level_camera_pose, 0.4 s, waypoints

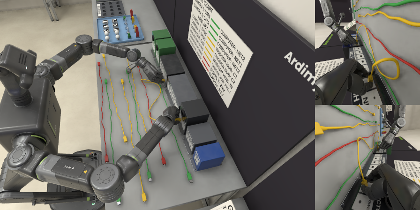R 107 846 589, 66 72 23, -33 0 94, 2, tips 20 36 124, 16 60 125, 6 46 62, -10 43 56, -22 42 51. L 30 848 884, 78 61 17, -22 0 98, 2, tips 15 -34 124, 16 -58 125, 7 -45 63, -10 -43 56, -22 -42 51. Base. Camera 1777, 0 78 63, 100 0 0
R527711397566572523467500594002t500500500i500500500m500500500r500500500l500500500 L507712471578561517478500598002t500500500i500500500m500500500r500500500l500500500 B500500500

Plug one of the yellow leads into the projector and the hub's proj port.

R529711397567571522468500595000t500532484i506467482l501499501 L510712472579560512485500599000t505466484i506533482l501500500
